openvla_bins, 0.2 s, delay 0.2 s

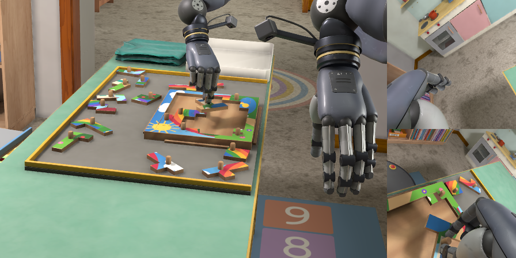R 34 -80 1597, -5 93 36, 31 36 -88, 2, tips 15 33 124, 16 57 125, 7 44 70, -10 41 63, -22 40 56. L 182 52 888, -5 93 37, -2 -37 93, 96, tips 15 12 123, 21 -106 124, 4 -106 125, -13 -107 122, -28 -104 102. Base. Camera 595, 5 -93 -37

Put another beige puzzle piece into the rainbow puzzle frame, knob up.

137 126 135 130 101 116 1 128 128 128 128 128 128 128 128 128 128 128 128 128 128 128 128 128 128 128 128 128 255 128 128 128 128 128 128 128 128 128 128 128 128 128 128 128 128 128 128
